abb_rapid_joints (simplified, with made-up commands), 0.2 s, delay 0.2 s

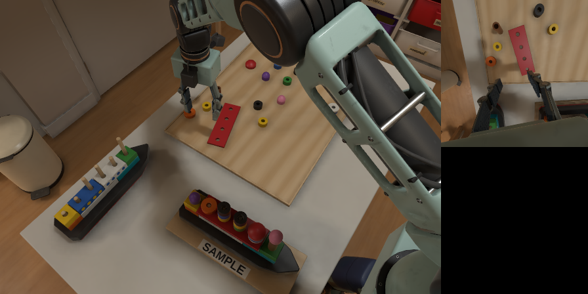R joints 5 54 -19 76 19 53 46, 607 -167 121, 0 0 -100, -96 -27 0, 68. Torso joints 386. Base. Camera 218 230 767, 35 -42 -83, -79 -61 -2
MoveAbsJ [4.7,54.2,-19.0,76.0,19.2,53.3,46.3], v10, fine, tool0;
g_MoveTo 68.2;
Set_torso [386.0];
Set_base [0.0,0.0,0.0];

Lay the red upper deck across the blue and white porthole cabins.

MoveAbsJ [11.4,57.7,-17.5,76.7,19.1,49.0,37.5], v200, fine, tool0;
